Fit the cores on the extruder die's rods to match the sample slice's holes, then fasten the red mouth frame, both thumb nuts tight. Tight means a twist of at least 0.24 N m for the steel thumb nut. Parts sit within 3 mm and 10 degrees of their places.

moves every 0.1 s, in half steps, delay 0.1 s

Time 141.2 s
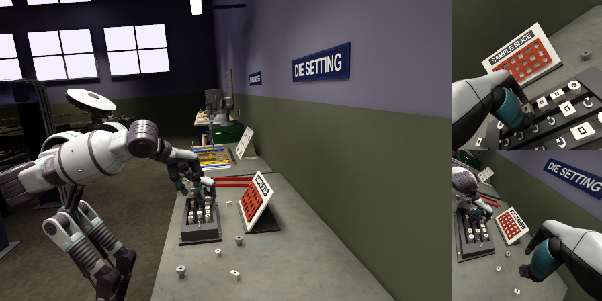C513 R461586475514598514569480570016t521533653i523584655m509554593e331568460 L464645581504600500401504489009t522464653i524424655m509445579e426622689

Lt500501500i500499500
Lt500501500
Lt500504500i500497500
Lt500503500
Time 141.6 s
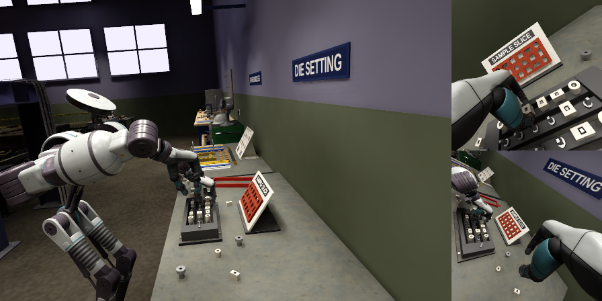C513 R461586475514598514569480570016t521533653i523584655m509554593e331568460 L464645581504600500401504489012t521466653i524422655m509445579e426622689

Li499496500m500500502
L500496500t500499500m500501506
L498472501t500501500i499498500
L499448507t501500500i500499500m500500503e512472498
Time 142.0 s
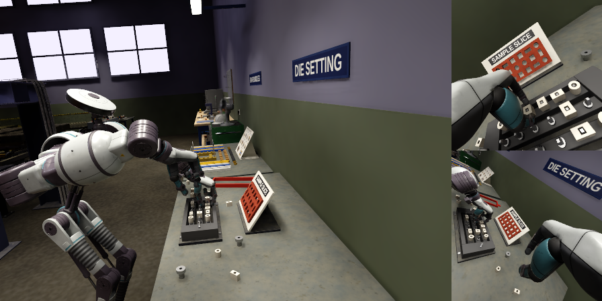C513 R461586475514598514569480570016t521533653i523584655m509554593e331568460 L464645581504600500401504489016t521468653i523418655m509445581e427622689

L498442538500494500500t500499500i500499500m500500503e517450527
L494450574501486502500t500499500e519424565
L492470600501484502500m500500503e514410593
L491488609501482502500m500500503e505408606
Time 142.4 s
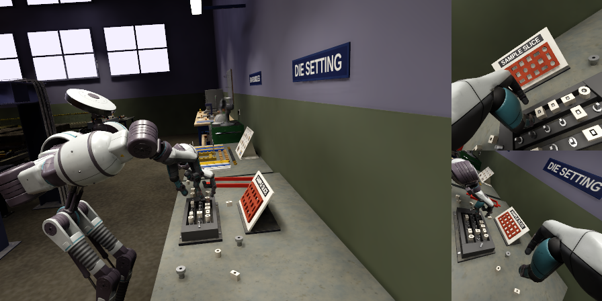C513 R461587475514598514569480570016t521533653i523584655m509554593e331568460 L463635588504600500401504484016t522467653i523416655m509446586e430612695

L490504612501482502500e495408609
L491508609501482502500m500500503e488408604
L491514609501482502500t500501500m500500503e479412600
L489516610501482502500e471434593
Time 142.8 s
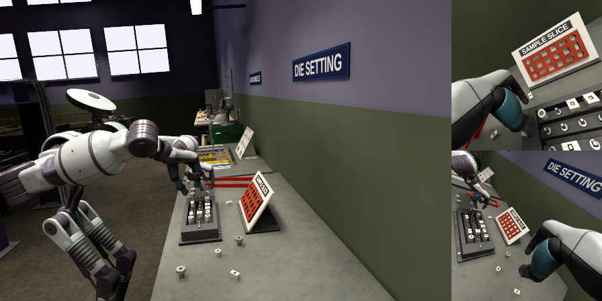C513 R461586475514598514569480570016t521533653i523584655m509554593e331568460 L461634611505600501404505472016t522467653i523416655m509446589e429593718

L490520612501480502500m500499503e462470591
L489526610502482504500e457500585
L492528607501482502500e452506585
L492532604501482502500e450510579
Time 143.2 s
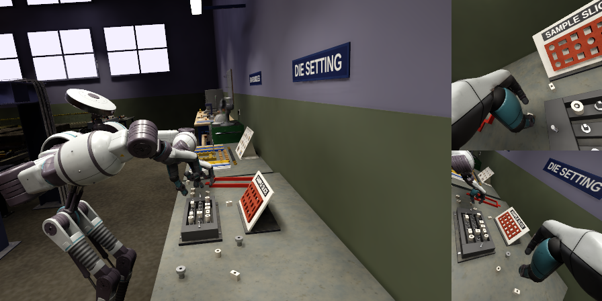C513 R461586475514598514569480570016t521533653i523584655m509554593e331568460 L459639634504600501409504460017t522468653i523416655m509445593e422585737

L490538603501482502500e447512574
L490544599501482502500e446516568
L493550579502486499500e454516554
L495552557502490499500e467516536
